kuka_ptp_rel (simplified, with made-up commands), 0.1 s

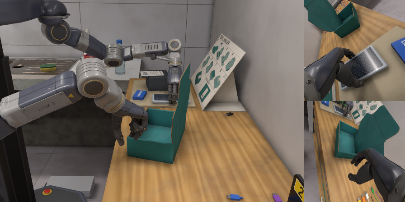R joints 49 68 -61 81 85 -83 -37, 540 -207 927, 0 0 -100, 48 88 0, 31, tips 14 23 125, 23 69 125, 7 69 125, -10 40 66, -21 39 59. L joints 46 64 -50 47 81 -94 -84, 560 345 828, 1 0 -100, -24 97 0, 83, tips 15 2 124, 24 -96 125, 7 -97 125, -10 -40 64, -21 -39 58. Torso joints 509. Base. Camera 769 -844 1335, -23 89 -40, 97 25 1

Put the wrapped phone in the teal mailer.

L: PTP_REL {A1 0.09, A2 0.01, A3 0.02, A4 0.19, A5 0.01, A6 -0.10, A7 0.12}
L: GRIP(68.0)
L: SET_ring({ring_x 0.0, ring_y 0.1, ring_z -1.2})
